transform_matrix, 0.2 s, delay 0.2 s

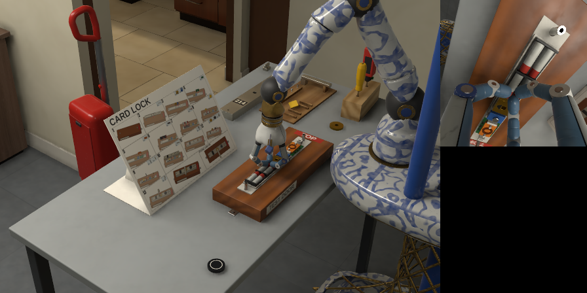R 343 246 80, 1 0 -100, 100 1 1, 7, tips 0 -13 133, 10 6 132, -10 5 132. Base. Camera -455 1498 1151, 51 -65 -56, -79 -62 0
matrix: -0.012 1.000 0.009 0.343 1.000 0.012 -0.005 0.246 -0.005 0.009 -1.000 0.080; gripper: 0.007; thumb: 0.000 -0.013 0.133; index: 0.010 0.006 0.132; middle: -0.010 0.005 0.132
base: 0.000 0.000 0.000

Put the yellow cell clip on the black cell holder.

matrix: -0.013 1.000 0.008 0.343 1.000 0.013 -0.005 0.247 -0.005 0.008 -1.000 0.087; gripper: 0.014; thumb: 0.000 -0.015 0.133; index: 0.013 0.007 0.132; middle: -0.013 0.008 0.133
